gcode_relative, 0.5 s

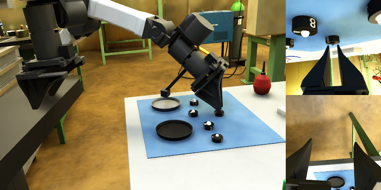R 244 -58 114, 5 0 -100, 6 100 0, 75. L 657 51 26, 69 -29 -67, 39 92 -1, 14. Camera 522 -579 312, -9 93 -36, 99 7 -7

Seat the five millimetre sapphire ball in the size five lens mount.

T2 G91 G1 X-56.3 Y23.3 Z42.7 A3.9 B9.2 C0.3 S74.5
